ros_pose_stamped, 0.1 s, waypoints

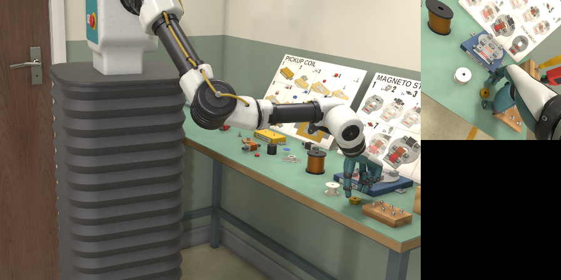R 474 -478 38, 0 0 -100, 96 29 0, 47, tips 15 16 124, 24 77 125, 6 78 125, -10 40 67, -21 39 60. Base. Camera -444 -1547 569, 40 87 -29, 91 -41 3
pose: {position: {x: 0.4742, y: -0.4781, z: 0.0378}, orientation: {x: -0.596, y: -0.803, z: 0.001, w: 0.001}}
gripper: {position: 0.0472}
thumb: {thumb_x: 0.0150, thumb_y: 0.0156, thumb_z: 0.1241}
index: {index_x: 0.0238, index_y: 0.0775, index_z: 0.1253}
middle: {middle_x: 0.0065, middle_y: 0.0782, middle_z: 0.1252}
ring: {ring_x: -0.0097, ring_y: 0.0403, ring_z: 0.0666}
little: {little_x: -0.0213, little_y: 0.0389, little_z: 0.0598}
base: {forward: 0.0000, left: 0.0000, turn_left: 0.000}

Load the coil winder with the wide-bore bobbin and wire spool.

pose: {position: {x: 0.4745, y: -0.4779, z: 0.0364}, orientation: {x: -0.593, y: -0.805, z: -0.002, w: -0.001}}
gripper: {position: 0.0454}
thumb: {thumb_x: 0.0151, thumb_y: 0.0180, thumb_z: 0.1241}
index: {index_x: 0.0238, index_y: 0.0750, index_z: 0.1253}
middle: {middle_x: 0.0065, middle_y: 0.0757, middle_z: 0.1251}
ring: {ring_x: -0.0098, ring_y: 0.0402, ring_z: 0.0658}
little: {little_x: -0.0214, little_y: 0.0389, little_z: 0.0594}
base: {forward: 0.0000, left: -0.0005, turn_left: 0.000}
